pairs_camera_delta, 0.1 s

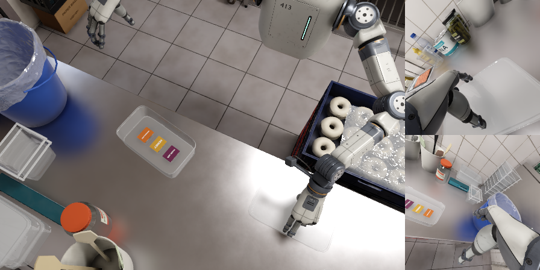R -255 -300 952, 4 40 92, -73 64 -25, 96, tips 15 -12 123, 21 106 124, 4 106 125, -13 107 122, -28 104 102. L 292 251 1025, 3 42 91, 46 -81 37, 96, tips 13 11 123, 23 -106 124, 7 -109 125, -10 -40 66, -21 -39 60. Camera 1926, -4 -40 -92

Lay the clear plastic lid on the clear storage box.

R: position x=+0 y=+1 z=+0 rotation rx=+0.1 ry=+0.0 rz=+0.0 | L: position x=+4 y=-34 z=+27 rotation rx=+0.5 ry=+0.1 rz=-0.1 thumb thumb_x=+6 thumb_y=+2 thumb_z=+0 index index_x=+0 index_y=+0 index_z=+0 middle middle_x=+1 middle_y=+2 middle_z=+0 ring ring_x=+0 ring_y=+0 ring_z=+0 little little_x=+0 little_y=+0 little_z=+0
